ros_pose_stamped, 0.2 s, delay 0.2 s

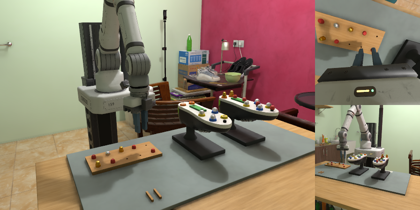R 529 -66 115, 0 1 -100, -28 96 1, 23. Base. Camera 1236 -423 445, -82 49 -30, 52 85 -2
pose: {position: {x: 0.5286, y: -0.0665, z: 0.1148}, orientation: {x: 0.141, y: -0.990, z: -0.006, w: 0.001}}
gripper: {position: 0.0228}
base: {forward: 0.0000, left: 0.0000, turn_left: 0.000}

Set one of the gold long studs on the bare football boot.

pose: {position: {x: 0.4967, y: -0.1255, z: 0.0754}, orientation: {x: 0.423, y: -0.906, z: -0.003, w: 0.001}}
